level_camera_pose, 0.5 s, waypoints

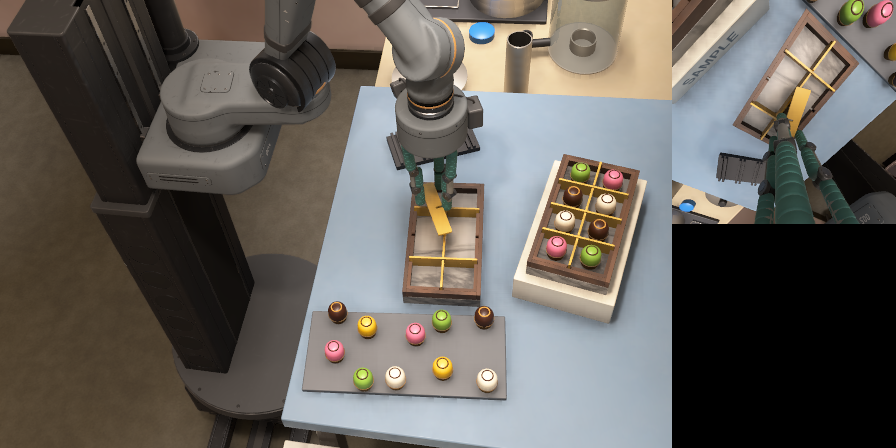R 34 1021 814, 1 100 0, -33 0 -94, 33. Base. Camera 1947, -10 80 60, 99 12 0
R509755454501600500467500406033 B500500500

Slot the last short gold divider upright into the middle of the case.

R503755464500600500501500400030
